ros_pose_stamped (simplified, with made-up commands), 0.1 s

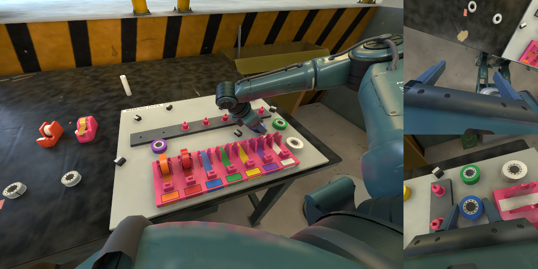R 431 -388 34, -6 -70 -71, -100 7 1, 54. L 289 336 312, 0 0 -100, 0 -100 0, 110. Base. Head -22 45. Camera 105 -30 414, 66 -26 -70, -37 -93 0
right_pose: {position: {x: 0.4305, y: -0.3883, z: 0.0340}, orientation: {x: 0.630, y: -0.677, z: 0.256, w: 0.281}}
right_gripper: {position: 0.0542}
left_pose: {position: {x: 0.2894, y: 0.3365, z: 0.3122}, orientation: {x: 1.000, y: 0.000, z: 0.000, w: 0.000}}
left_gripper: {position: 0.1100}
base: {forward: 0.0000, left: 0.0000, turn_left: 0.000}
head: {pan: -0.381, tilt: 0.778}

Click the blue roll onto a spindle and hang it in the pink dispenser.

right_gripper: {position: 0.0142}
left_pose: {position: {x: 0.2894, y: 0.3365, z: 0.3122}, orientation: {x: 1.000, y: 0.000, z: 0.001, w: 0.000}}
base: {forward: -0.0001, left: -0.0001, turn_left: 0.000}
